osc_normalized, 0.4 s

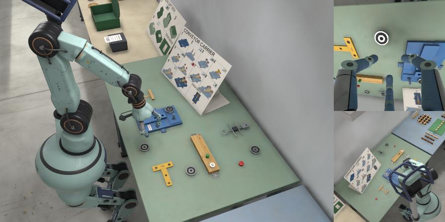R 255 -109 93, 20 -12 -97, 51 86 0, 61, tips 0 -38 147, 34 20 146, -33 19 147. Base. Camera 45 -961 1105, 23 66 -72, 94 -33 0

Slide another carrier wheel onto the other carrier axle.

[-0.196, -0.179, -0.311, 0.182, 0.271, 0.017, 0.14, 0.000, 0.000, 0.000, 0.000, 0.000, 0.000, 0.000, 0.000, 0.000, 0.000, 0.000, 0.000]
